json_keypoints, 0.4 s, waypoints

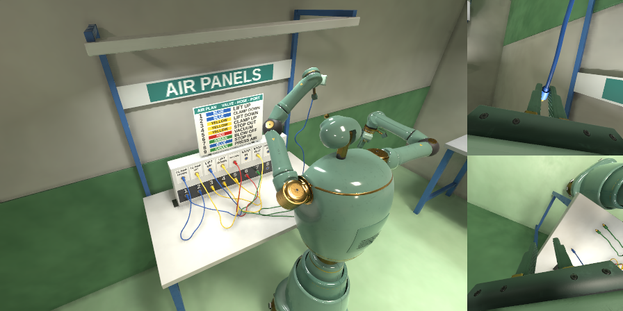R 323 -498 277, 15 14 -98, -64 77 1, 31. L 471 -201 706, 60 -73 -31, 77 63 1, 14. Base. Camera -475 731 1079, 76 -34 -55, -44 -90 -4
{"right": {"points": [305.4, -514.7, 394.4, 339.5, -517.7, 276.6, 306.4, -478.3, 277.2]}, "left": {"points": [398.3, -113.2, 743.9, 483.9, -190.5, 706.4, 458.0, -211.7, 706.1]}, "base": [0.0, 0.0, 0.000]}

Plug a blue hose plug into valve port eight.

{"right": {"points": [305.5, -514.2, 394.8, 339.6, -517.3, 276.9, 306.4, -477.9, 277.6]}, "left": {"points": [399.9, -114.8, 729.8, 480.3, -196.1, 692.1, 464.7, -209.0, 692.0]}, "base": [-0.2, -0.1, 0.000]}
